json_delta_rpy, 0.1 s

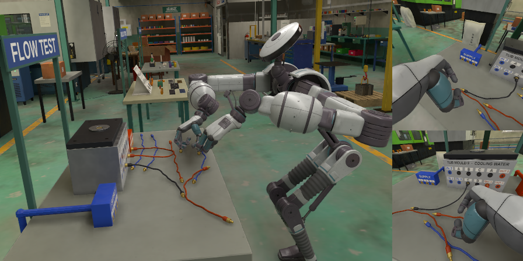R 668 255 107, -1 55 -84, 100 1 -1, 10, tips 24 37 133, 26 79 135, 9 54 93. L 620 533 198, 37 -43 -82, -68 -73 7, 9, tips 24 -37 133, 26 -80 135, 9 -54 92. Base. Camera 756 1872 667, -7 -96 -28, -99 9 -5

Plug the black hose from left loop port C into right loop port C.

{"right": {"position": {"x": 1.8, "y": 23.5, "z": -3.7}, "rotation": {"roll": -0.1, "pitch": -0.3, "yaw": 0.8}}, "left": {"position": {"x": -13.5, "y": 14.3, "z": 5.5}, "rotation": {"roll": 0.5, "pitch": -0.5, "yaw": -2.4}}}
